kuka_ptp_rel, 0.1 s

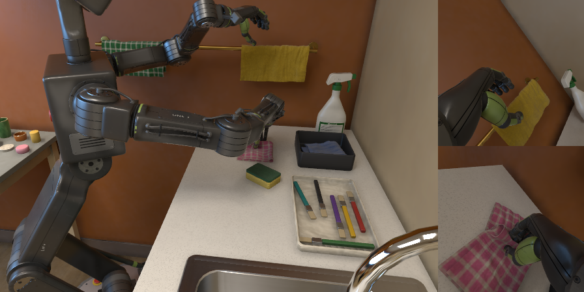R joints 77 22 -82 65 103 -58 -43, 575 -28 924, 0 1 -100, 21 98 1, 4, tips 16 40 122, 21 59 124, 4 60 124, -13 60 122, -27 62 109. L joints 95 2 -59 89 6 -109 60, 585 8 1316, 65 18 -74, -71 -20 -67, 51, tips 15 -14 124, 21 -80 125, 4 -80 125, -13 -81 121, -27 -83 109. Torso joints 441. Base. Camera 30 -984 1483, 34 82 -46, 92 -38 0

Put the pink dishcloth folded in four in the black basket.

R: PTP_REL {A1 -0.01, A2 -0.10, A3 0.01, A4 -0.12, A5 0.00, A6 -0.01, A7 -0.03}
R: GRIP(0.0)
R: SET_thumb({thumb_x 0.5, thumb_y 7.3, thumb_z -2.8})
R: SET_index({index_x 0.0, index_y -4.6, index_z -2.0})
R: SET_middle({middle_x 0.0, middle_y -1.5, middle_z -1.1})
L: GRIP(51.5)
